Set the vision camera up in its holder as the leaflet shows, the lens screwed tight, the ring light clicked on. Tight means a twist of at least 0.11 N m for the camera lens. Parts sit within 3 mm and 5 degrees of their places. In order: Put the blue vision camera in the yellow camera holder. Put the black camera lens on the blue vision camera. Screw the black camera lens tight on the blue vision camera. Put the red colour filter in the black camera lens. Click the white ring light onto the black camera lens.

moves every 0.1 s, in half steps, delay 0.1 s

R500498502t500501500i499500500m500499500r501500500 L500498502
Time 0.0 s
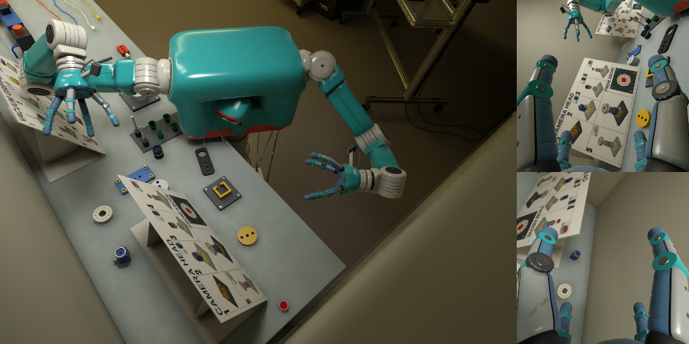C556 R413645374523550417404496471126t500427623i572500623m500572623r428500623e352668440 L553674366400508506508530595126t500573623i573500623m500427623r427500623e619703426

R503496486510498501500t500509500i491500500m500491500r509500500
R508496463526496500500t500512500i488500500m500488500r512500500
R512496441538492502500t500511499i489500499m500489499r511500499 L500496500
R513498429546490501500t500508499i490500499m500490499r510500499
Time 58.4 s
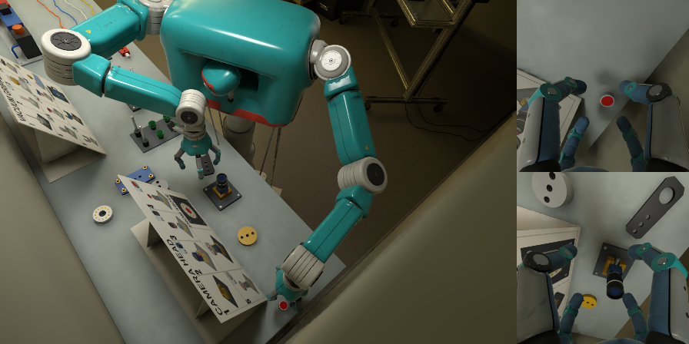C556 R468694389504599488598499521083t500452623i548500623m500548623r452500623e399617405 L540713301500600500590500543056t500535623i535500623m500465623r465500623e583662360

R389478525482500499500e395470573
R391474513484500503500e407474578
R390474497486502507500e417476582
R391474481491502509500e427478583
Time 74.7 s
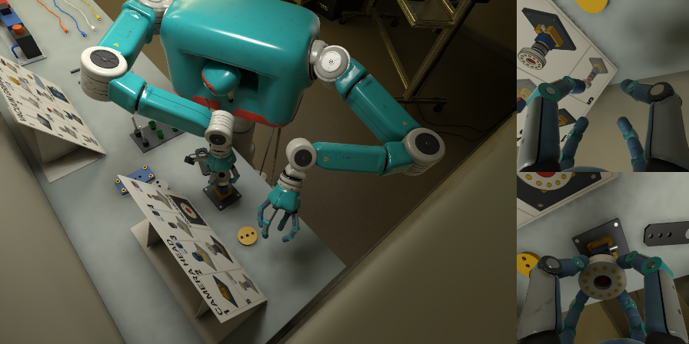C556 R490703382500600500548500588048t500470622i530500622m500531622r468500622e425625397 L529688332478577440559559555060t500537623i536500622m500464623r464500623e613645369

Ri473501488m500471487r529501488
hold
R500506502i472501488r529501487
R500498502
R500492502
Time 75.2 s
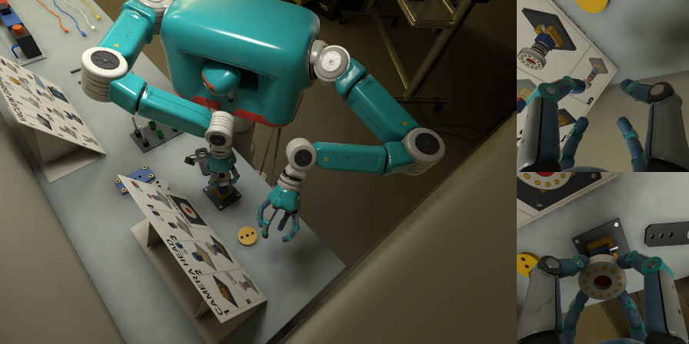C556 R490703382500600500548500588048t500470622i530500622m500531622r469500622e425625397 L529688332478577441559559555060t500537623i536500622m500464623r464500623e613645369

R500488502
R502488502
R502490502
hold
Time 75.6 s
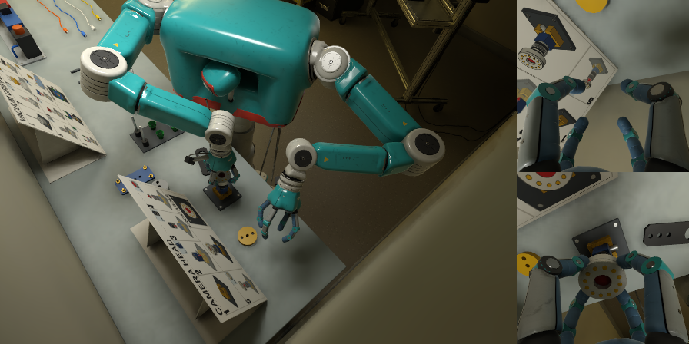C556 R491702382500600500548500588048t500470622i530500622m500531622r469500622e425624397 L529688332478577441559559555060t500537623i536500622m500464623r464500623e613645369

hold
R500500502
R500504502t500516495i478501492m500478492r522501492
Rt500505498i492500498m500492498r508500498
Rt500499500i501500500m500501500r499500500
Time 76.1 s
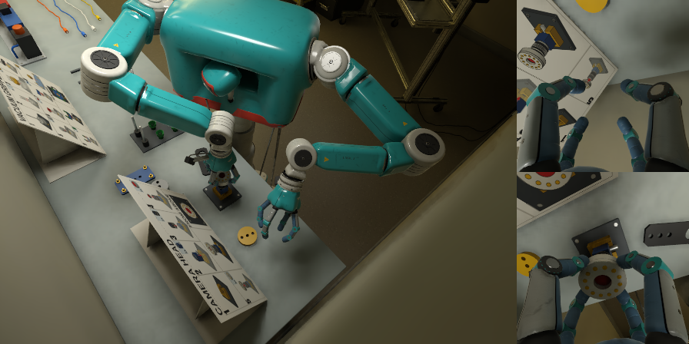C556 R491703382500600500548500588049t500469623i531500622m500531622r468500622e425625397 L529688332478577441559559555060t500537623i536500622m500464623r464500623e613645369

Rt500498500i502500500m500502500r498500500
Rt500497500i503500500m500503500r497500500
R500494500t500496500i503500500m500503500r497500500
R500490500t500488500i512500500m500511500r489500500
R500480502t500487500i514500500m500513500r487500500
